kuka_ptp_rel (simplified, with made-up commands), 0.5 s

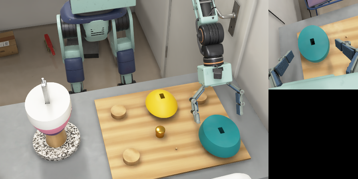R joints -56 70 -48 76 57 24 -3, 711 294 94, 57 0 -82, 0 -100 0, 138. Torso joints 429. Base. Camera 1441 -178 1065, -68 17 -71, 24 97 0

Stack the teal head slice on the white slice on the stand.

PTP_REL {A1 4.29, A2 7.39, A3 -0.11, A4 -9.82, A5 -0.56, A6 1.17, A7 4.29}
